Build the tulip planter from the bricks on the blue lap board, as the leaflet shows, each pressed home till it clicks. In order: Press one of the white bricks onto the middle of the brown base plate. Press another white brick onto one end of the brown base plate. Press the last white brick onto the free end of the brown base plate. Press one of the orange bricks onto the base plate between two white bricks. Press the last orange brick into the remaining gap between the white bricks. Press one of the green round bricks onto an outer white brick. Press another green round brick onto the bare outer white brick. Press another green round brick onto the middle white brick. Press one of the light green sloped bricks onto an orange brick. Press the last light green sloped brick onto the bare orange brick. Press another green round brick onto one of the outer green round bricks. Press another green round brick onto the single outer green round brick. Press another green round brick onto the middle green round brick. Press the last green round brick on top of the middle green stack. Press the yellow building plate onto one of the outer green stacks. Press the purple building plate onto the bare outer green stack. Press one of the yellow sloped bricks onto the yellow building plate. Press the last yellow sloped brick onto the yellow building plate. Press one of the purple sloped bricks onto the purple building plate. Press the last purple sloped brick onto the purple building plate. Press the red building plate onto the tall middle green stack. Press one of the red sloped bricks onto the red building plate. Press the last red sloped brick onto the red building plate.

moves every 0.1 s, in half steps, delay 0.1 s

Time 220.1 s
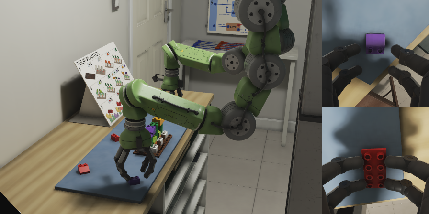C521 R514678716500600500544500590026t518478630i518520630m482520630r482479630e576612669 L484674561499600500594500533043t519530647i518470647m482472646r482529647e560630560

L502530499
L500522500t500497500i500503500m500502501r500497500
L502512499t500492500i500509500m500507501r500491500
L502506499t500488500i500513500m500511500r500488500
L502502499t500488500i500513500m500513500r500487500
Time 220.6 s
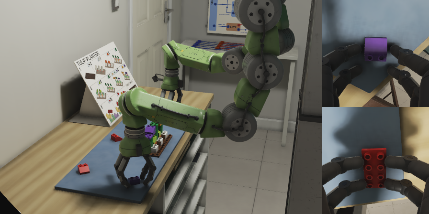C521 R514678716500600500544500590026t518478630i518520630m482520630r482479630e576612669 L484681561500600500594500533033t519525647i518475647m482475647r482524647e561631560

L502502499t500494500i500506500m500513500r500488500
Lt500489495i500517493m500513494r500487494
L502500499t500478489i500533483m500525485r500475485
L500492500t500470483i500544473m500532477r500467476
L500482500i500542475m500525484r500475483
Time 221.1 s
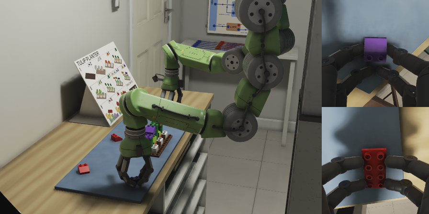C521 R514678716500600500544500590026t518478630i518520630m482520630r482479630e576612669 L484681561500600500594500533025t519521646i518479647m482494641r482505641e561631560

L502470501t500469484i500544474m500525485r500474484
L504458507500504500500
L506446531499512498500t499470485r500475484
Rt500503498i500493497 L508442560499520498500
L512448582500528500500
